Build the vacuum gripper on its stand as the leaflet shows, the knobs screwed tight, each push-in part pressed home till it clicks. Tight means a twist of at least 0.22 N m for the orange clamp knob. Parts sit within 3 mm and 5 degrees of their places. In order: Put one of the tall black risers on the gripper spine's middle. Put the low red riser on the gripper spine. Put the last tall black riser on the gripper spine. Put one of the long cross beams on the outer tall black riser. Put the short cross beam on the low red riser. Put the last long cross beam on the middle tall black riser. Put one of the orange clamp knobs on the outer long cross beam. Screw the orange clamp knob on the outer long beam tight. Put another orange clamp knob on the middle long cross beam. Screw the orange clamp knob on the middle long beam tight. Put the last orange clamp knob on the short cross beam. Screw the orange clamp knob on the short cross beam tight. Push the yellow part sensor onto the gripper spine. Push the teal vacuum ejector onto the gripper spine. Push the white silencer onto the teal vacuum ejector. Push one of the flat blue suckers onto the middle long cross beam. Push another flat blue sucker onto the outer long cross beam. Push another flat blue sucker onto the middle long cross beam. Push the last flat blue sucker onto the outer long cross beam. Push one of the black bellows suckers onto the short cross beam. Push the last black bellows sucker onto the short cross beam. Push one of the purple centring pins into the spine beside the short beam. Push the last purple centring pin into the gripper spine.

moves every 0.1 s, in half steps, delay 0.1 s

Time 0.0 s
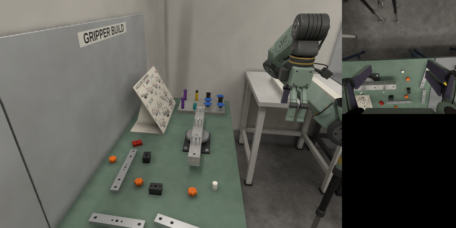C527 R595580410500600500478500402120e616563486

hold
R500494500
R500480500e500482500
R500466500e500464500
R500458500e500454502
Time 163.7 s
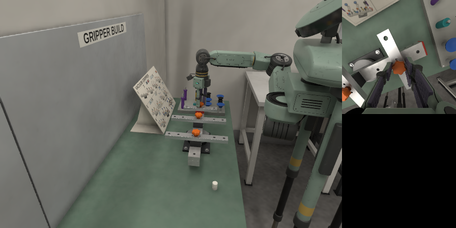C527 R542625531500600500567500575033e631573516

R503500497499622498500e502498499
R503500497500624500500e501506502
R503500497500622500500e501496497
R503500497500622500500e501506502
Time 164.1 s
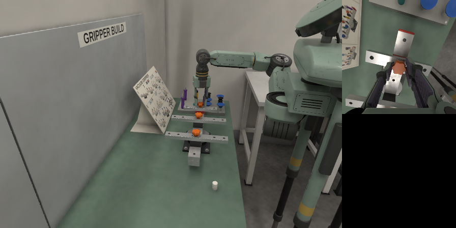C527 R543625531500600500599500486033e631573516

R501500496500622500500e504498499
R501500496500616500500
R501500496500574500500
R499500498500528500500
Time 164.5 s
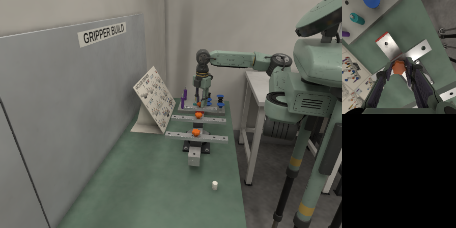C527 R543625531500600500563500422033e632572515

hold
hold
R499500498500488500510
R499500498500470500507
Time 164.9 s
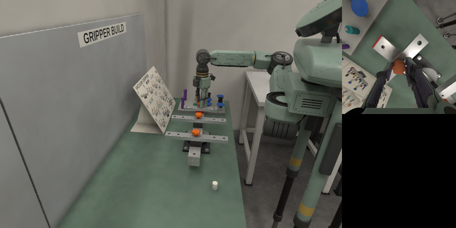C527 R543625531500600500553500415033e631570515

R499500498500434500500
R498500501500402500500
R498500501498384501500
R498500501500380500500
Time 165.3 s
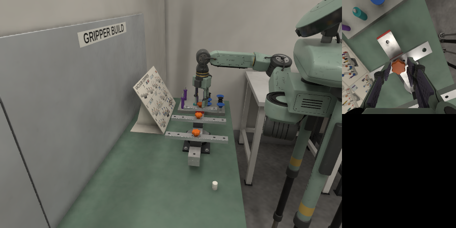C527 R543625531500600500583500444040e631574516

R500500500500382500500
R500500500500380500500
R500500500500378500500e499514504
R497500499500378500500
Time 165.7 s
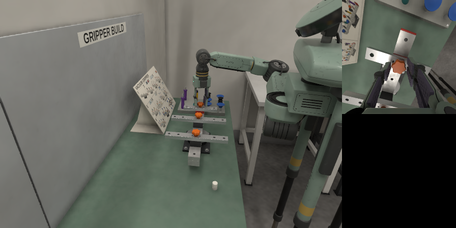C527 R543625531500600500594500535040e631582520

R499500498500378500500e499494498
R499502498500378500500e499494498
R502500499500380500500e501492497
R500500500500382500500e500498500
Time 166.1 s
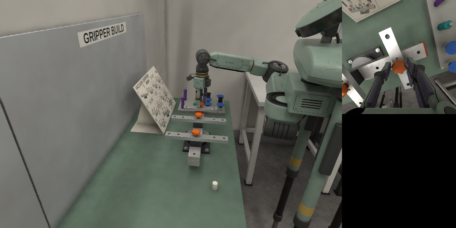C527 R543625530500600500534500594040e631582519

R500500500500380500500
R499500498500380500500e502500499
R499500498500378500500e502500499
R502500499500380500500e500500500
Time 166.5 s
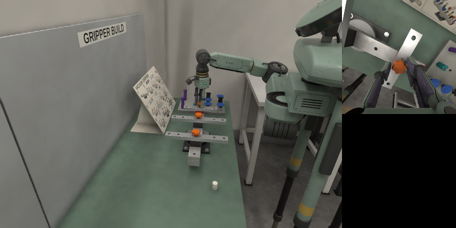C527 R542625530500600500451500587040e630582519

R500500500500382500500e500500500
R500500500500378500500e498502501
R502500499500380500500e501494497
R502500499500380500500e500500500
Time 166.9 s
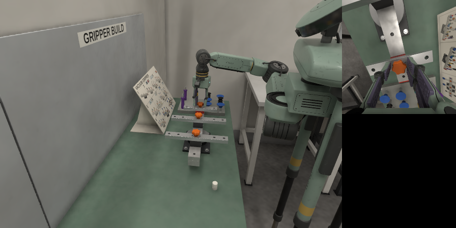C527 R543625530500600500402500521040e631582520

R503500501500380500500e500500500
R501500502500378500500e500500500
R501500502500378500500
R500500500500388500485
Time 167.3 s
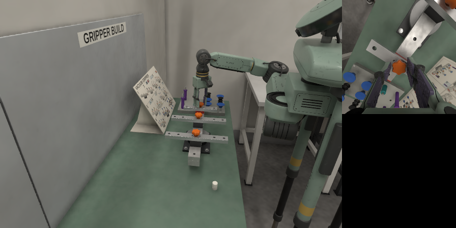C527 R543625530500600500414500448040e631582519

R500502500500428500500
R500502500500472500500
hold
hold
